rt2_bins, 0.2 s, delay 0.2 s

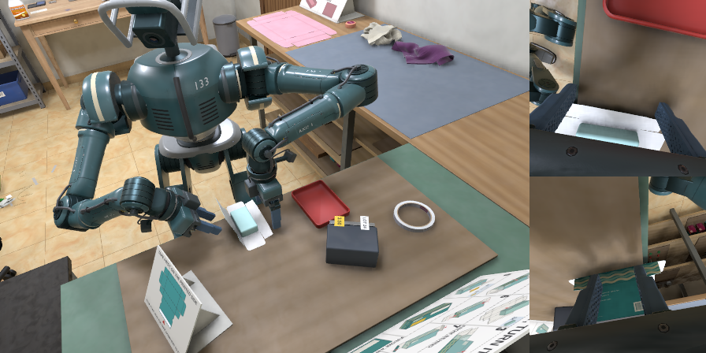R 414 22 50, -14 61 -78, -97 -22 1, 40. L 390 165 28, 1 0 -100, 98 22 1, 96. Base. Camera 1005 97 693, -74 9 -66, 20 98 -9

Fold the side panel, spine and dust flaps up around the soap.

0 128 130 128 128 128 128 162 128 128 127 128 128 128 32 128 128 128
